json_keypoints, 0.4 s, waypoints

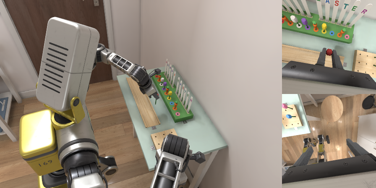R 298 -286 261, 0 0 -100, 0 -100 0, 110. L 483 189 128, 49 -2 -87, -7 -100 -1, 20. Base. Camera 114 -502 947, 26 64 -72, 93 -37 1
{"right": {"points": [297.9, -286.3, 380.9, 298.0, -221.2, 261.0, 297.8, -351.2, 260.9]}, "left": {"points": [423.5, 191.6, 232.1, 481.3, 169.0, 127.5, 484.1, 208.5, 128.0]}, "base": [0.0, 0.0, 0.000]}

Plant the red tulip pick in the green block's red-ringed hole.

{"right": {"points": [298.0, -286.3, 381.4, 298.1, -221.3, 261.4, 297.9, -351.3, 261.4]}, "left": {"points": [475.6, 330.3, 232.2, 534.6, 318.9, 127.9, 536.0, 338.8, 128.4]}, "base": [-0.1, 0.0, 0.000]}
